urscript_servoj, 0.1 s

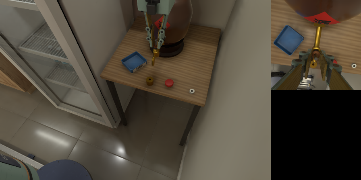R joints 27 48 91 0 41 -27, 792 -384 192, 0 0 -100, 0 -100 0, 21. Torso joints 165. Base. Camera 207 -575 720, 49 28 -83, 37 -92 -9
servoj([0.4673, 0.8350, 1.5912, 0.0004, 0.7188, -0.4631])
rq_move(224)
set_torso([0.165])
set_base([0.000, 0.000, 0.0000])

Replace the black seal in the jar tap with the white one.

servoj([0.4672, 0.8129, 1.5834, 0.0004, 0.7487, -0.4631])
rq_move(237)
set_base([0.000, 0.000, 0.0001])
